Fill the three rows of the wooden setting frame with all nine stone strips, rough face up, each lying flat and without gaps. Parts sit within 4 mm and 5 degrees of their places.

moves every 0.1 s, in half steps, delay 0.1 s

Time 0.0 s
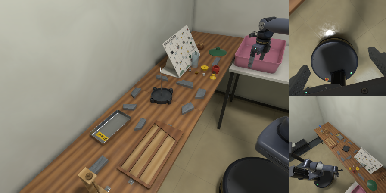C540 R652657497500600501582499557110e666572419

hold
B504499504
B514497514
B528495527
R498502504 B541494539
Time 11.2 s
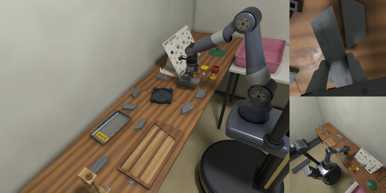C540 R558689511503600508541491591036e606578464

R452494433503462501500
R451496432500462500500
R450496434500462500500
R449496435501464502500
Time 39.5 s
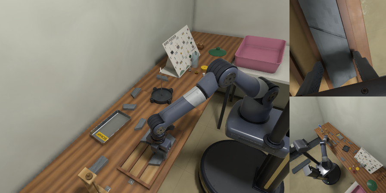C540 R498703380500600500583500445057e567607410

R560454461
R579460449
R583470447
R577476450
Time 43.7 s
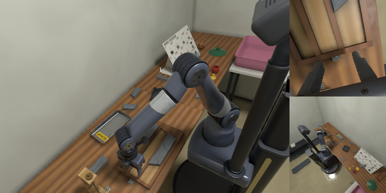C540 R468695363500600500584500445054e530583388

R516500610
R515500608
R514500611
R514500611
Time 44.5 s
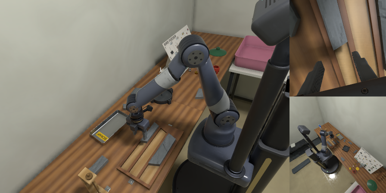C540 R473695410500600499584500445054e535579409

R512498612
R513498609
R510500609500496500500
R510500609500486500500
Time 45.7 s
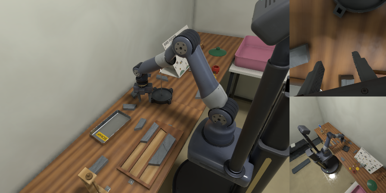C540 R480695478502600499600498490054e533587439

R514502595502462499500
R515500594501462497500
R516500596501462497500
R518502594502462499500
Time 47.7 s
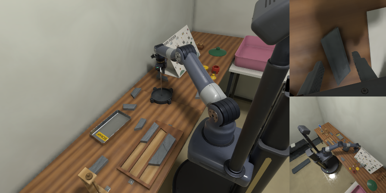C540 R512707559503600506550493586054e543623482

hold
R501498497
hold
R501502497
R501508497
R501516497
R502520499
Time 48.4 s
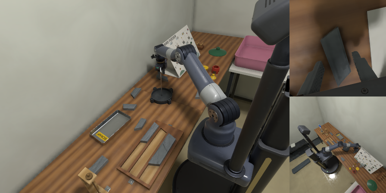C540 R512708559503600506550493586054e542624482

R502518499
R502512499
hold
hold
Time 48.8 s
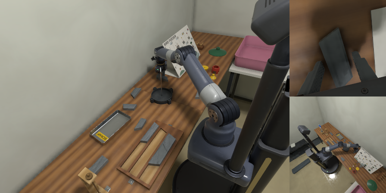C540 R512712559504600506550493586054e542625483

R502498499500500500460
R502498499500500500460
R501498497501500502460
R499496498501500502460
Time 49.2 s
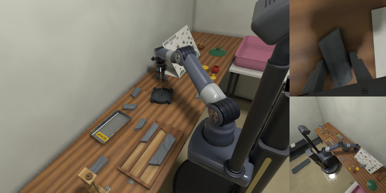C540 R512712559504600506550493586041e542626483

hold
hold
hold
hold
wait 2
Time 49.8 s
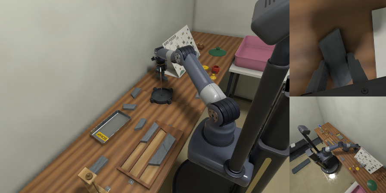C540 R512712559503600506550493586036e542625483

R501496497
hold
R501496497
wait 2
R501484497
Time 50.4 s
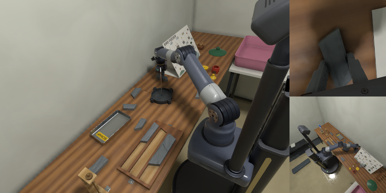C540 R512712559503600506550493586036e542625482

R496468493
R480450482500504500500
R460442466499508498500
R446446446500516500500
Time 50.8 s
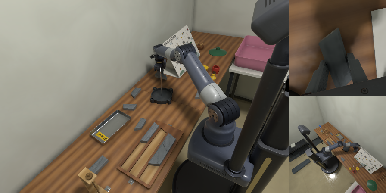C540 R508703555503600506553493585036e541620479

R438462430498526501500
R441474423497534502500
R447482422497536502500
R454484418497538502500
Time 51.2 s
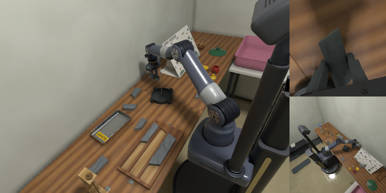C540 R496697541503600504569495573036e536613472

R456486417498538504500
R459488415498538504500
R463490413498538504500
R467492415498536504500
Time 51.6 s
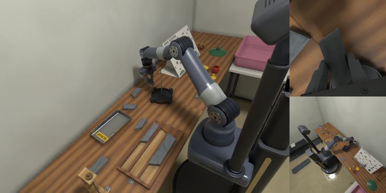C540 R487695523502600502586498550036e533604463

R467492415498536504500
R468492414498538504500
R471492410498538504500
R473492411498536504500
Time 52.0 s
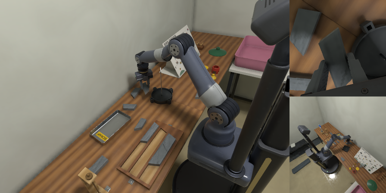C540 R479694502499600500598501521036e531595450

R474492412499538506500
R474494412500538504500
R476494411499536503500
R478494410499536503500
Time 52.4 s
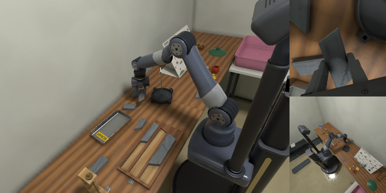C540 R473693483496600501600504493036e531589440

R479494412500538504500
R481496411500538504500
R482496410500538504500
R484496409500538504500
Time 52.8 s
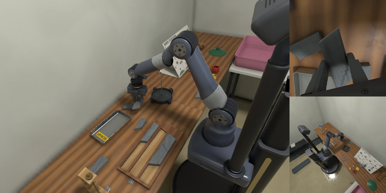C540 R468693466493600503595507469036e531585432

R485498406502536503500
R486498401502528503500
R487500395501520502500
R489500394498512501500
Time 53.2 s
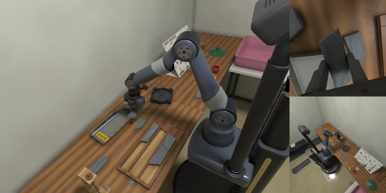C540 R465693445492599506585510448036e532582422

R492502395
R495502393
R497502392500500500500
R496504394
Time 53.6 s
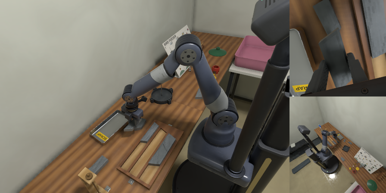C540 R463694418492599506583510445036e531581409

R498506393
R498508393
R497508396
R494510403
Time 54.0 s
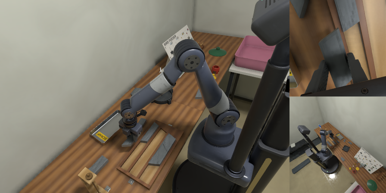C540 R462696398492599506583510445036e530582402

R491510412
R492506437
R495504461
R500500484
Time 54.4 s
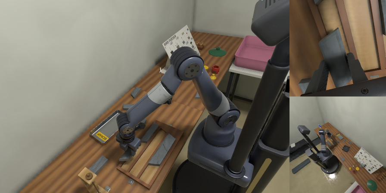C540 R460698380492599506583510445036e526585393

hold
R501498502
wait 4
R502498503
hold
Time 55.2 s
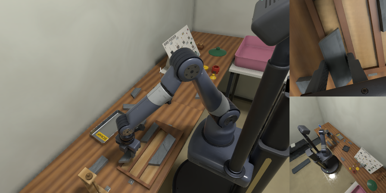C540 R460698380492599506583510445036e526585393

hold
hold
R509498511
R517500525
R531500542501500502500
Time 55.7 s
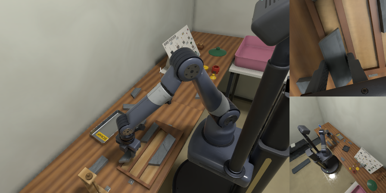C540 R461698382492599506583510445036e527584394

R539500556
R538502554
R529504543
R517510525500500500500
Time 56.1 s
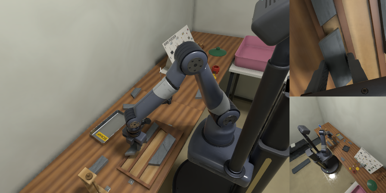C540 R468699392491599506583511445036e531581399

R507516507
R501520502
R501520502
R504518502
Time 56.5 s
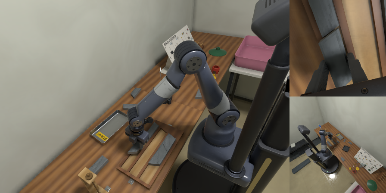C540 R469703394491599506583511445036e529582399

R504516502
R504508502
R506504501
R503504501493500493500
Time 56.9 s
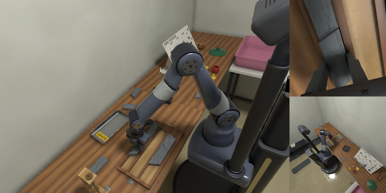C540 R469707394491599506583511445036e527583399

R501506502488500484500
R499508503487500482500
R500506504492500486500
R502502503496500493500
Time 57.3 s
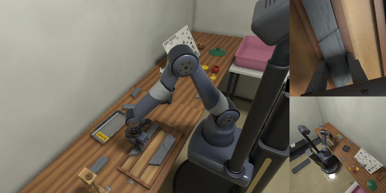C540 R469709395501600498583498445036e522586401

R502500503
hold
hold
R501500502500500500510
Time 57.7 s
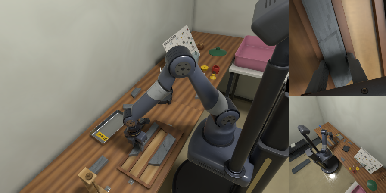C540 R469709395503600497583496445036e522587401

R501500502500500500505
hold
hold
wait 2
R501486502
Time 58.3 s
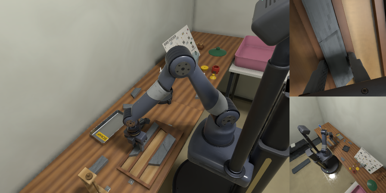C540 R469709395503600497583496445041e522587401

R501470506
R502458522
R502458546500498500513
R504466575501494502500
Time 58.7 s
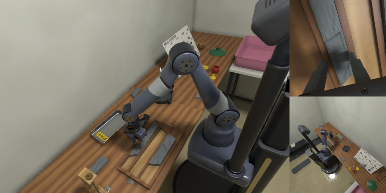C540 R469703398503600497583496445041e525584402

R502478599502490503500
R503492613502488503500
R503504613502488503500
R502516607504490502500
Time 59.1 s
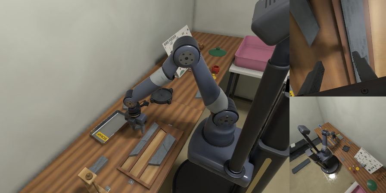C540 R470699422501600498588498452054e529583413

R502526591504490502500
R502532557
R503528528
R501516509
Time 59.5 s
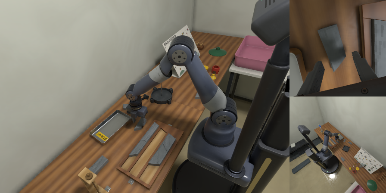C540 R470705436500600500590500456054e526585419

hold
R502500499
hold
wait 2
R505502504
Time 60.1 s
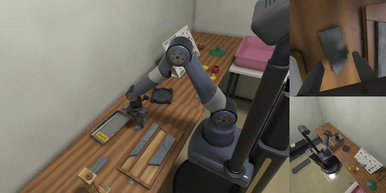C540 R470706436500600500590500456054e525586420

R506508510
R509516515
R510522517498498501492
R508520514
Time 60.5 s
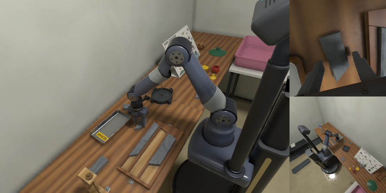C540 R471710439500600500590500457051e523588422

R504514507
hold
R503502501
R503500501500500500460
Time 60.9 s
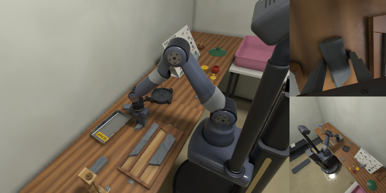C540 R471712440500600499590500457046e522589423

R503498501500500500460
R502498499500500500462
hold
hold
hold
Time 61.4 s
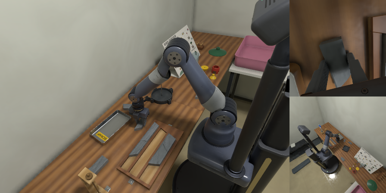C540 R471712440500600499590500457036e522589423

R501498502
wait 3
R502484499
R501468497
R499452491501492502500
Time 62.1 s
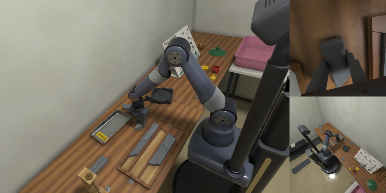C540 R471709440500600499590500457036e524587423

R497444483501484502500
R495452477501474502500
R494466475500466500500
R495476477500462500500
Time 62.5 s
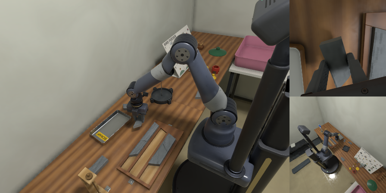C540 R470699435499600500597501474036e529583418

R495480477499462503500
R497482476499462503500
R497482476499462503500
R494484475499462503500
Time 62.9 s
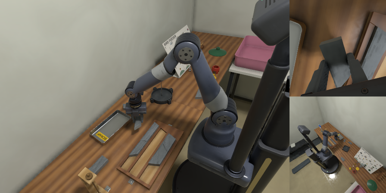C540 R469696430498600500600502503036e531581416

R494486475499462503500
R494486475499462503500
R494486475499462503500
R494488475498462501500
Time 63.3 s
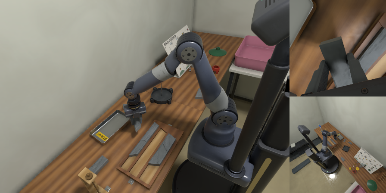C540 R467693424496600499595504532036e533580413

R496490474498462501500
R495490473499462503500
R495490473499462503500
R495492473498460501500
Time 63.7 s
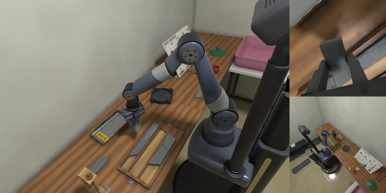C540 R466691419496600498584505555036e533580412

R495492473498462501500
R495492473498462501500
R495492473498462501500
R496496474498462501500
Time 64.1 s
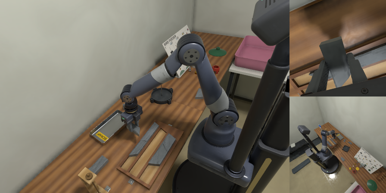C540 R465690413496600495564506577036e533580410

R496496474497462502500
R495496473497462502500
R495496473498462501500
R495498473498462501500
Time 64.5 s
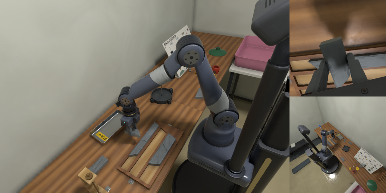C540 R463690406497600493536508593036e532581407

R497498472498462501500
R497498472498462501500
R495498473498460501500
R495500473497460502500
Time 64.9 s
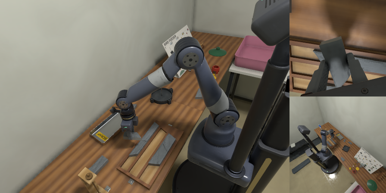C540 R462690400499600491507509599036e530582405

R496502474496462500500
R496502474497462499500
R496500474498462501500
R497500472498462501500
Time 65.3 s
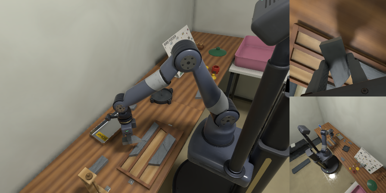C540 R460690394502599490478510597036e527583403

R497502472497462499500
R496504474497462499500
R497504476497462499500
R496502474499462498500
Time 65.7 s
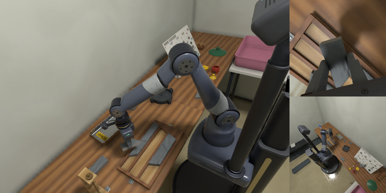C540 R459691389505599489455512588036e525585401

R496504474499462498500
R496506474498462501500
R498508473497462499500
R496510470497464499500
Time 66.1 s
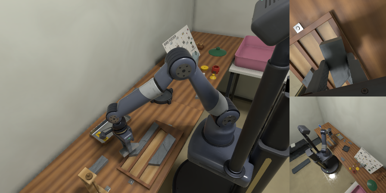C540 R458693382510599491429513569036e521588398

R494514466499468498500
R496520474500480500500
R498520482500490500500
R500512493498496501500
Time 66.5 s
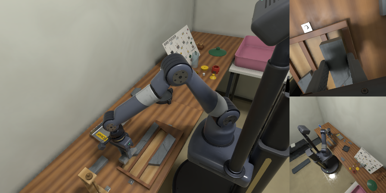C540 R456698376512599492418514556036e517591394

hold
R503498501500500500500
hold
R500500500
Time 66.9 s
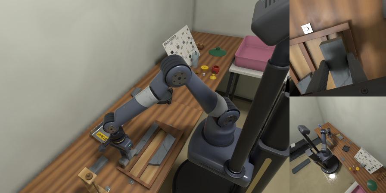C540 R456698376512599492418514555036e517591394

R501512502500498500500
R503524501
R503528501
R503524501
